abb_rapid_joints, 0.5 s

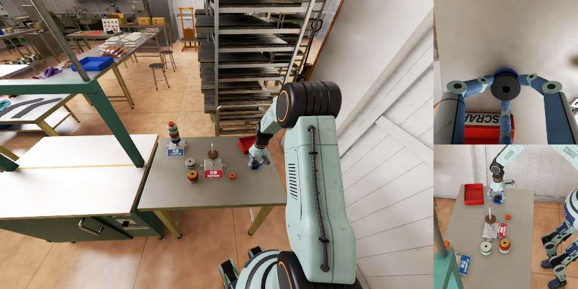R joints 23 39 99 6 35 -85, 450 -206 29, -1 1 -100, 55 83 0, 47, tips 0 -32 146, 27 16 146, -27 15 146. Torso joints 268. Base. Camera 49 182 718, 65 -24 -72, -35 -94 0
MoveAbsJ [23.4,38.7,99.4,5.9,35.0,-84.6], vmax, fine, tool0;
g_MoveTo 46.9;
Set_thumb [0.0,-31.6,146.0];
Set_index [27.3,15.8,146.0];
Set_middle [-27.0,15.5,145.8];
Set_torso [268.1];
Set_base [0.0,0.0,0.0];

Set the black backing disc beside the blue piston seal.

MoveAbsJ [23.4,38.5,99.5,5.9,35.0,-84.6], vmax, fine, tool0;
g_MoveTo 54.6;
Set_thumb [0.0,-36.6,146.1];
Set_index [30.9,18.3,146.1];
Set_middle [-30.9,17.9,145.9];
Set_base [-0.1,0.0,0.0];
